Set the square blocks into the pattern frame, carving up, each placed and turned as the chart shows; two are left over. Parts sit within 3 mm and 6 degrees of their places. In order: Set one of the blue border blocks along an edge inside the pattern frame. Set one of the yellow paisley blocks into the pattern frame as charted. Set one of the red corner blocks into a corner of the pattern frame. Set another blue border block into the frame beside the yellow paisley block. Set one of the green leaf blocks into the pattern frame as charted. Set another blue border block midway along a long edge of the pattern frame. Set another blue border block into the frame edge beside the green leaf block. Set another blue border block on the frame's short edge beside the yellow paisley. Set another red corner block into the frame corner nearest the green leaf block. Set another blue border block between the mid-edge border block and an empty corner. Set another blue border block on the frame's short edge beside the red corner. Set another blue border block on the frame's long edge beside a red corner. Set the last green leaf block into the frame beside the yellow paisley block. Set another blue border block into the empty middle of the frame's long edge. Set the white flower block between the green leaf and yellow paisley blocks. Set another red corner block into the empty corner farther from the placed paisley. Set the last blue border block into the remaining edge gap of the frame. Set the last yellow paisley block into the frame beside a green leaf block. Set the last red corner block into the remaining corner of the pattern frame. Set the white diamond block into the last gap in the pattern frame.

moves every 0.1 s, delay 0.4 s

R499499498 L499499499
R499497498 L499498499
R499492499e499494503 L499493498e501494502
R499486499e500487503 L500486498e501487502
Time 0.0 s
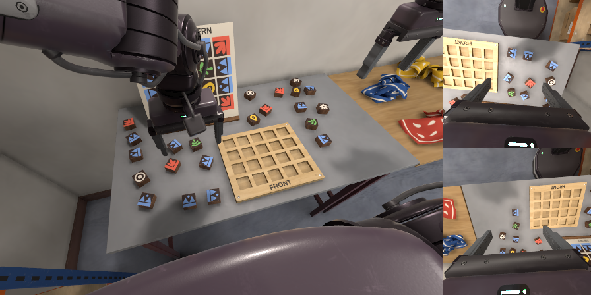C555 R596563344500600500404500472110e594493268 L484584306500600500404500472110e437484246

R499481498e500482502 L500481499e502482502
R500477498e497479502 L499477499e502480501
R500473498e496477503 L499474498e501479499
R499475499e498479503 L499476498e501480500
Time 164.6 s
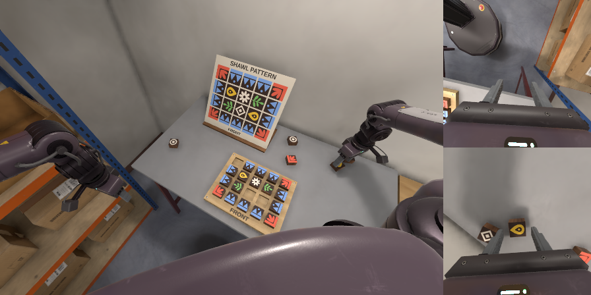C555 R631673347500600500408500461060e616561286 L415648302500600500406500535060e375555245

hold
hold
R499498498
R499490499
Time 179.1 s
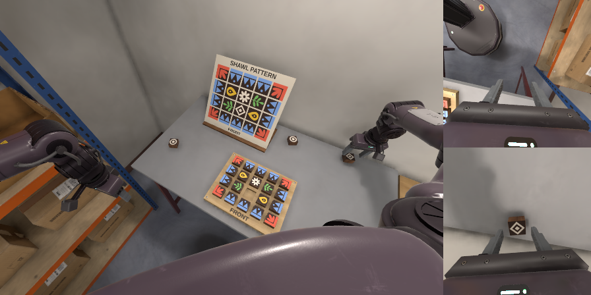C555 R646673357503599513402500522060e612569290 L415648302500600500406500535060e375555245

hold
R499497499
R499489499
R498480498
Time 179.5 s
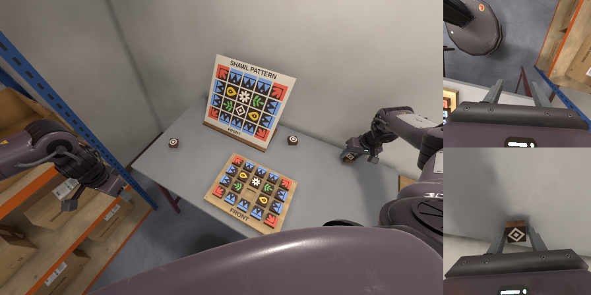C555 R646677357503599513402500522041e610571291 L415648302500600500406500535060e375555244

R492475495500498500500
R484474493500495500500
R471479488500491500500
R457487483500487500500
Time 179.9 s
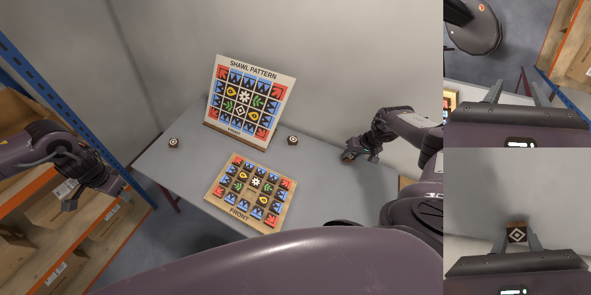C555 R646675357503599513402500522039e613568289 L415648302500600500406500535060e375555244

R446494479500484500500
R439498477500482501500
R436499475500481501500
R435499475500480501500
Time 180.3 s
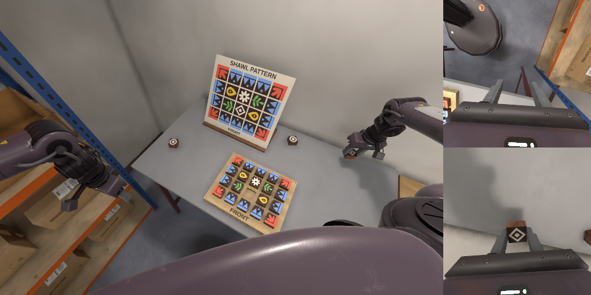C555 R639666355502599514401501514039e618561282 L415648302500600500406500535060e375555244

R436499476500481501500
R437499476500481500500
R437500475500480500500
R437500475499481501500
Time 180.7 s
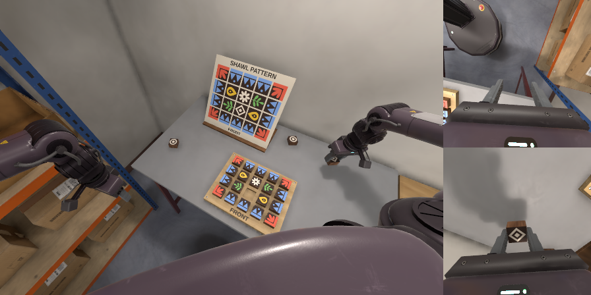C555 R610664344498599514401501484039e623555272 L415648302500600500406500535060e375555245

R437499475499481501500
R437499476500481500500e490513521
R437499476500481500500e487513526
R438499477500481500500
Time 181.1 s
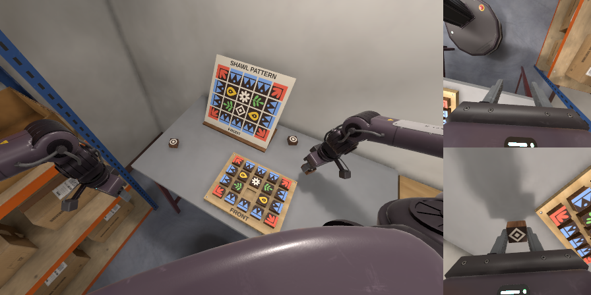C555 R583665334494599513410501456039e623556274 L415648302500600500406500535060e376555245

R442501476500482500500
R447502478500484500500
R456503482500487501500
R466505486500490501500
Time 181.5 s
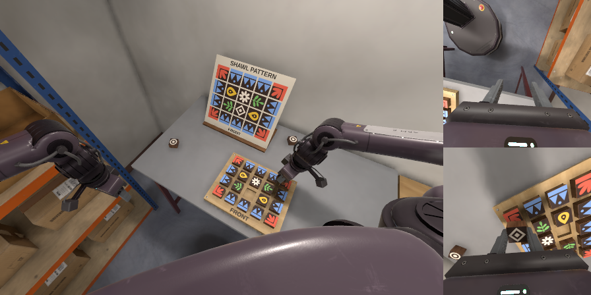C555 R555664324491599510427500432039e617562284 L415648302500600500406500535060e376555245

R478506490500493500500
R488504494500496500500
R495502497500498500500
hold
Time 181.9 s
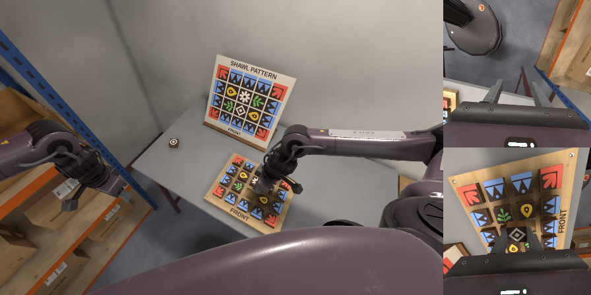C555 R533666315488599508444500417039e608571294 L416648302500600500406500535060e376555245

hold
R500499499
hold
hold
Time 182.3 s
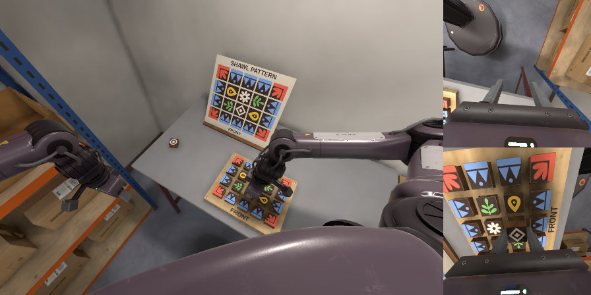C555 R528668313488599507449500414039e606573296 L416648302500600500406500535060e376555245

hold
hold
R501500500
R502500500
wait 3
R499506500506499501500
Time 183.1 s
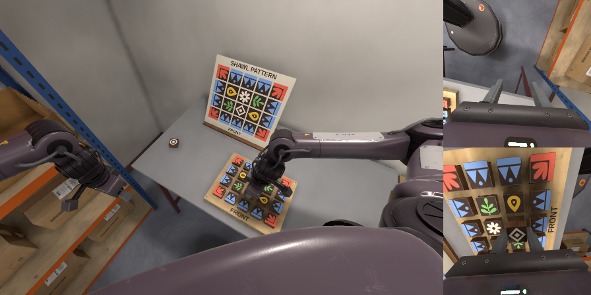C555 R528668313488599507449500414039e606573296 L416648302500600500406500535060e376555245

R499513501512499503500
R502513497509500502500
R503510494
R501507497496500499500
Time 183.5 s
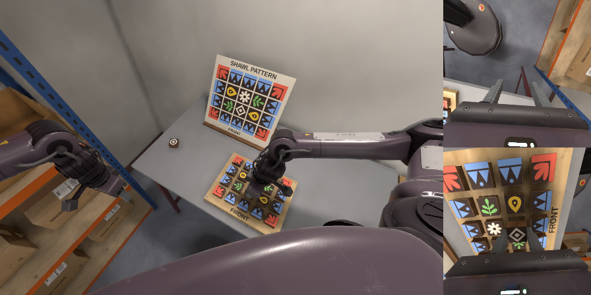C555 R528668314488599509449501414039e606573296 L416648302500600500406500535060e376555245

R500507500491500498510e488503512
R500506500491500498503e488502512
R500503500495500498507
R501500499498500499500
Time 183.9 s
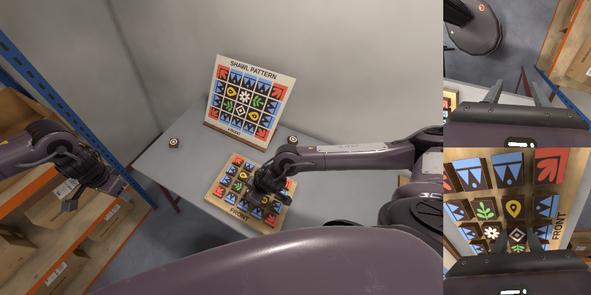C555 R529673313486597518449508414039e608574293 L415648302500600500406500535060e376555245

R501498499
R501490499
R500480500
R503470501
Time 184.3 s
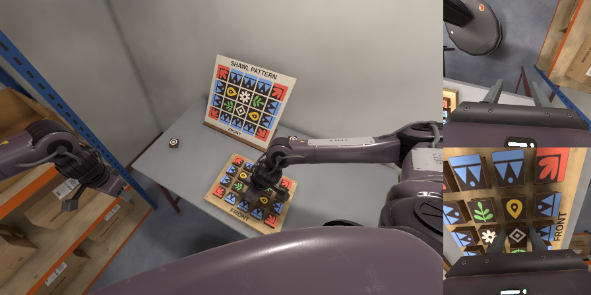C555 R529676313489599507450500414049e604575297 L416648302500600500406500535060e376555244

R509463504500500500524
R521461507
R530464510
R528473510
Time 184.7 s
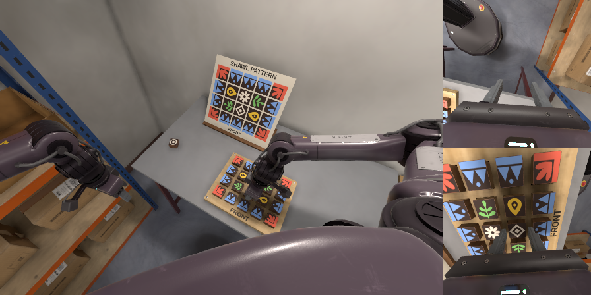C555 R529668314488599507450500414046e606572296 L416648302500600500406500535060e376555245

R520483508
R511492504
hold
hold
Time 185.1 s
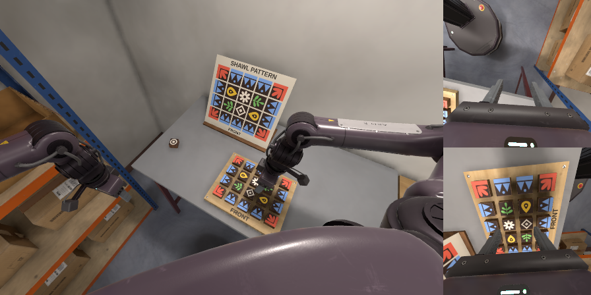C555 R540653318488599507450500414070e614563289 L416648302500600500406500535060e376555245

hold
hold
hold
hold
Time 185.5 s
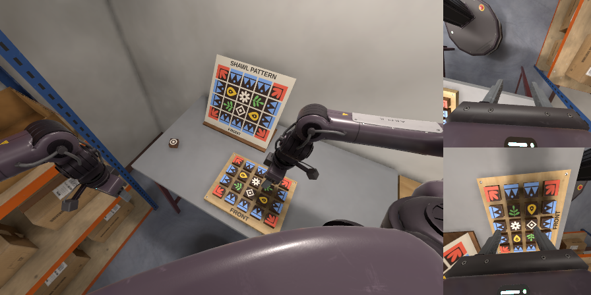C555 R543651319488599507450500414070e616561287 L416648302500600500406500535060e376555245

hold
hold
hold
hold
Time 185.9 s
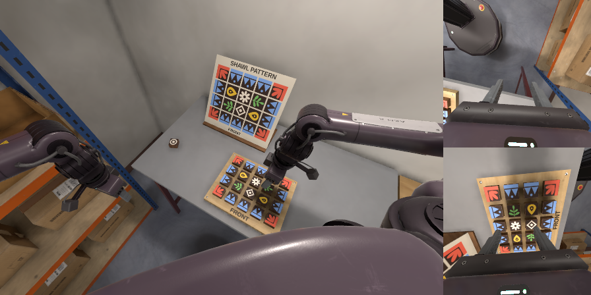C555 R543651319488599507450500414070e616561287 L416648302500600500406500535060e376555245

hold
hold
hold
